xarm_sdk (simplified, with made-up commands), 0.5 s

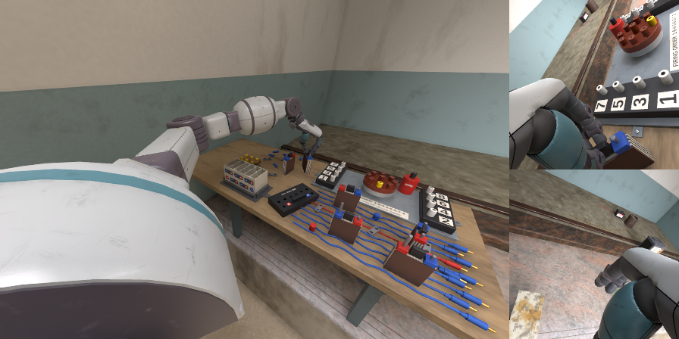R 805 -214 359, 0 0 -100, 100 -1 0, 119, tips 21 -14 152, 30 130 154, 6 130 155. L 732 752 120, 11 14 -98, -94 34 -5, 2, tips 21 -45 152, 34 -69 154, 9 -66 153. Base. Head 70 31. Camera 193 85 497, 29 80 -52, 94 -34 0
right.set_servo_cartesian([805.4, -214.2, 358.8, -179.9, -0.1, 89.5])
right.set_gripper_position(850)
right.move_thumb(21.3, -13.6, 151.9)
right.move_index(29.9, 129.6, 153.6)
right.move_middle(5.7, 130.3, 154.5)
left.set_servo_cartesian([732.1, 752.2, 119.7, -177.0, 9.8, -109.6])
left.set_gripper_position(17)
left.move_thumb(21.4, -44.7, 152.3)
left.move_index(34.2, -68.6, 154.4)
left.move_middle(9.0, -66.3, 153.3)
base.move(0.0, 0.0, 0.0)
head.move(70.0, 31.2)

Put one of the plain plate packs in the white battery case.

right.set_servo_cartesian([804.7, -215.0, 359.1, -180.0, -0.1, 89.5])
left.set_servo_cartesian([731.0, 752.0, 130.0, -176.9, 9.8, -109.5])
left.set_gripper_position(0)
left.move_thumb(24.4, -70.5, 142.4)
left.move_index(31.2, -55.5, 149.2)
left.move_middle(7.8, -55.6, 147.5)
